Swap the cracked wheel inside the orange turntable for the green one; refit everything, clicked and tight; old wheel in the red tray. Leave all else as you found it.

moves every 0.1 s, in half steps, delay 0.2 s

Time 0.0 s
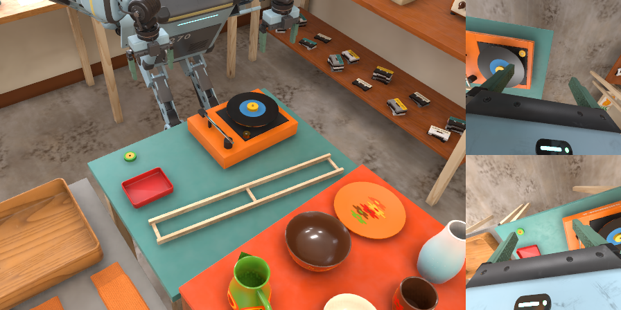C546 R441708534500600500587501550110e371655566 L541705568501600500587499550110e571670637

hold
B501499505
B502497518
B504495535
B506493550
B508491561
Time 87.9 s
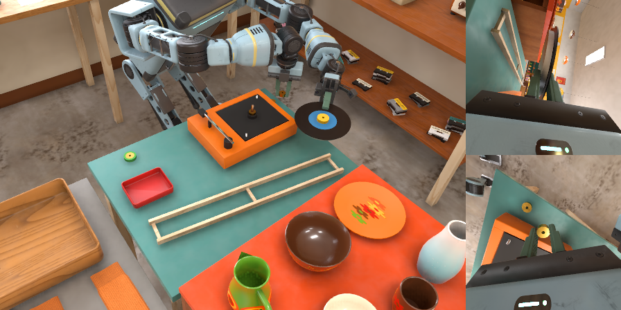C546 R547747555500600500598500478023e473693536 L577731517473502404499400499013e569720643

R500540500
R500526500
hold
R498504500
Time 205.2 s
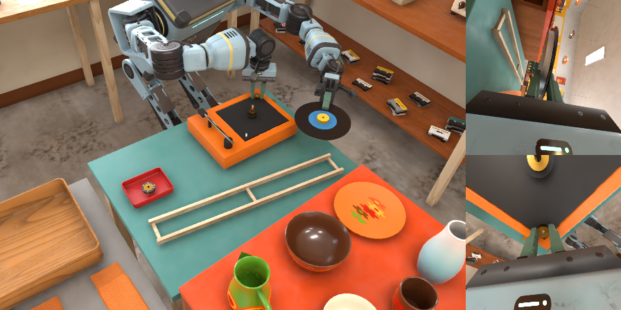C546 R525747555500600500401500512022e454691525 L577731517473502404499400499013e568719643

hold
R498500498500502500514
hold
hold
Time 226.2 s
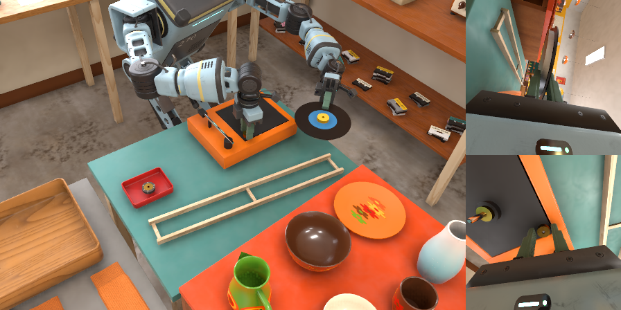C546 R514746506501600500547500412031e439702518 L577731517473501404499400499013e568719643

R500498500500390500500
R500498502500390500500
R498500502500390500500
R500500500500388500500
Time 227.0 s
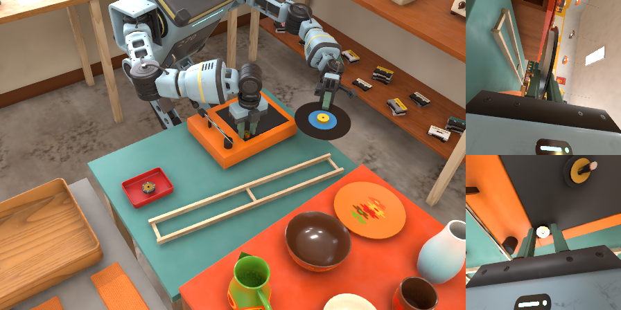C546 R514746506500600501577500564031e440704518 L577731517473502404499400499013e568719643

R500500500500478500500
hold
R500498502500500500469
hold
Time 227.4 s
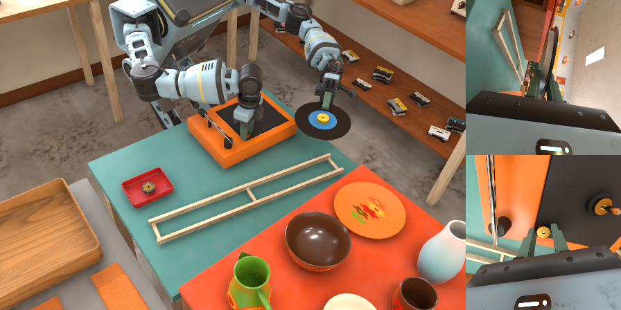C546 R514747505499600500546500589031e440704518 L577731517473502404499400499013e568719643

hold
hold
hold
hold
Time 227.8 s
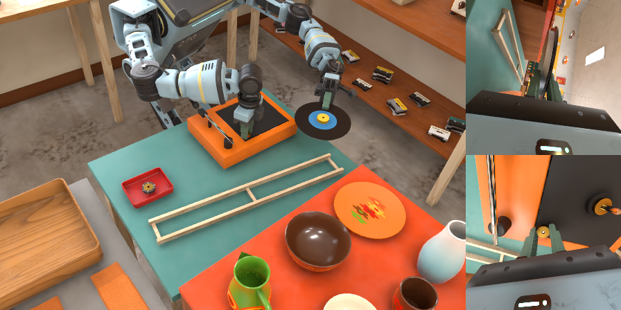C546 R514746506499600500546500589024e440704518 L577731517473502404499400499013e568719643

hold
R500500502500546500500
R500500502500594500500
R500500502500610500500
R500500502500610500500
R500500502500610500500
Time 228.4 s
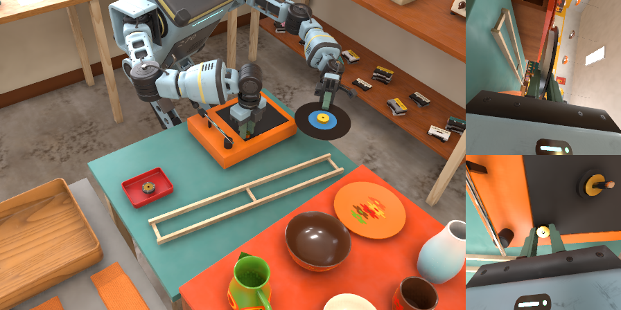C546 R514746506499600501580500560024e440705518 L577731517473502404499400499013e568719643

R500500502500610500500
R502500502500610500500e498494500
R502500502500612500500
R502500502500612500500
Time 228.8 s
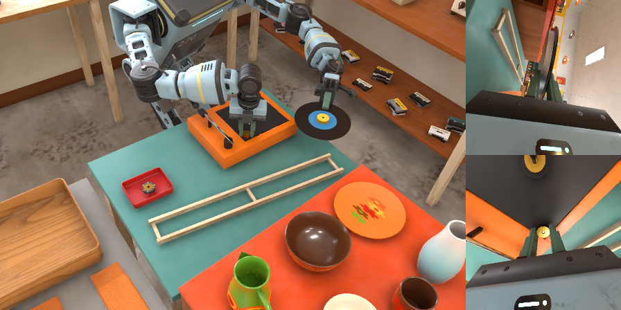C546 R514746506500600501598500482024e440705518 L577731517473502404499400499013e568719643

R502500500500610500500
R502500500500610500500
R502500500500612500500
R502500500500612500500
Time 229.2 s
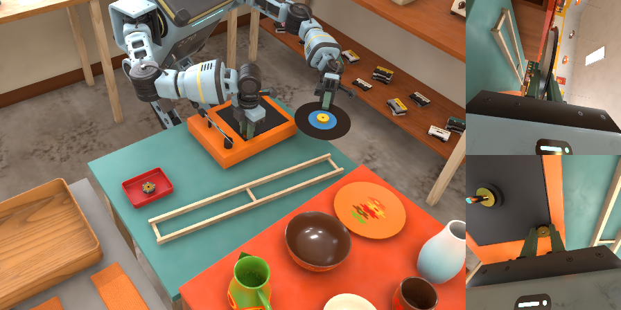C546 R514747506500600500543500410024e439705518 L577731517473502404499400499013e568719643

R502500500500612500500e498494500
R502500500500610500500
R502500500500610500500
R502500500500610500500
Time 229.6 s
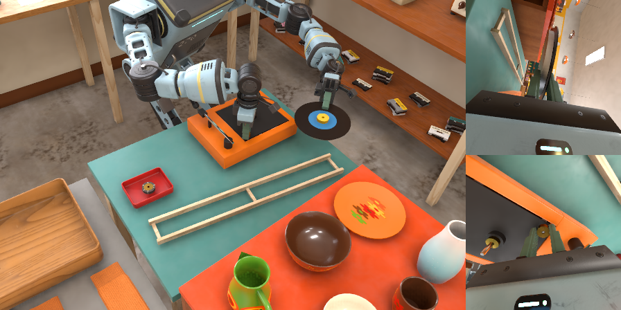C546 R514747506500600500461500408024e440704518 L577731517473502404499400499013e568719643

R502500500500612500500
R500500500500612500500
R500500500500612500500
R500500500500612500500
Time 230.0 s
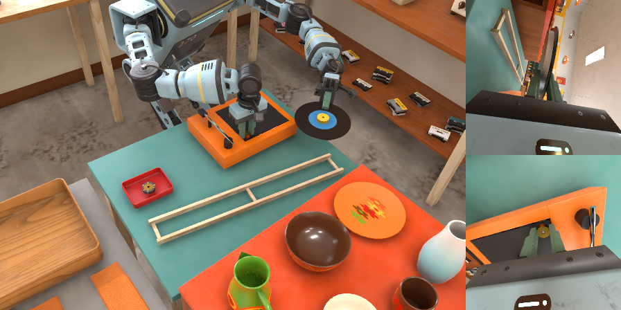C546 R514747506500600500406500467024e440705518 L577731517473502404499400499013e568719643

R500500500500610500500e500496500
R500500500500610500500
R500500500500610500500
R500500500500612500500
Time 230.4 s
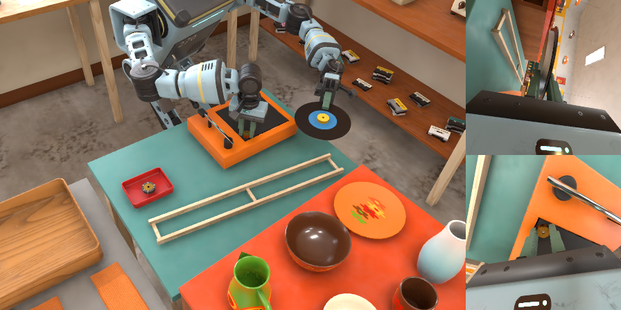C546 R514747506500600500408500539024e440705518 L577731517473502404499400499013e568719643

R500500500500604500510
R500500500500564500507
R500500500500522500500
hold
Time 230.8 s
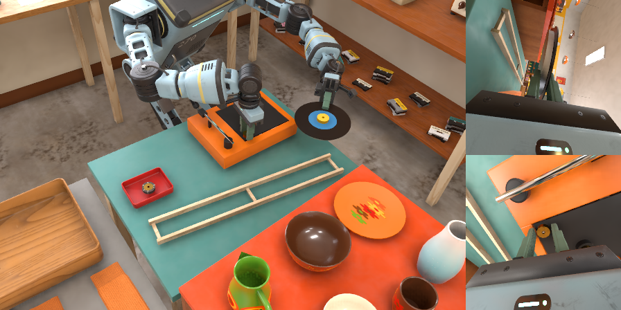C546 R514747505500600500463500593033e440705518 L577731517473502404499400499013e568719643

R500498502500492500500
R500498502500454500500
R500500500500412500500e496494500
R498500500500392500500
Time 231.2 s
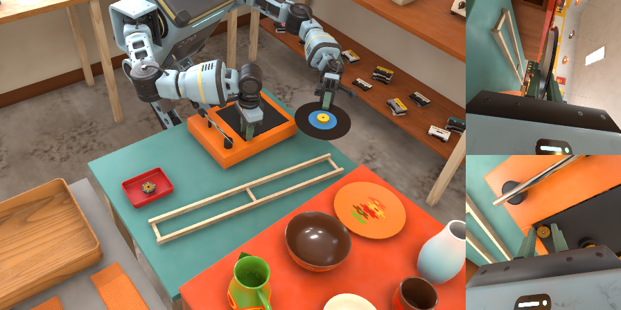C546 R514747506500600500459500591031e440705518 L577731517473502404499400499013e568719643

R498498500500388500500
R500500500500390500500
R500500500500388500500
R500500500500388500500
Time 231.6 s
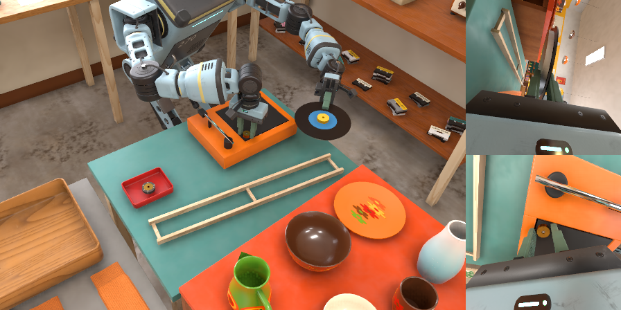C546 R514747505500600500403500524031e440705518 L577731517473502404499400499013e568719643

R500500500500390498500
R500500502500390498500
R500500500500390500500e496494500
R500498500498390500500
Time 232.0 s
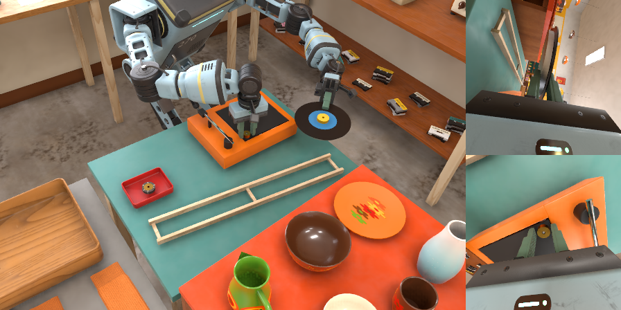C546 R514747506500600500418500443031e440705518 L577731517473502404499400499013e568719643

R500498500500390500500
R498498500500390500500
R498500500500390500500
R500500502500388500500
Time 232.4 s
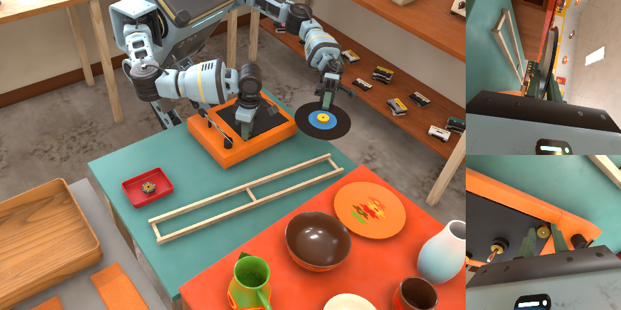C546 R514747505500600500476500403031e440704518 L577731517473502404499400499013e568719643

R500500502500390500500
R500500500500388498500
R500500500500390498500e500494500
R500500500500388500500
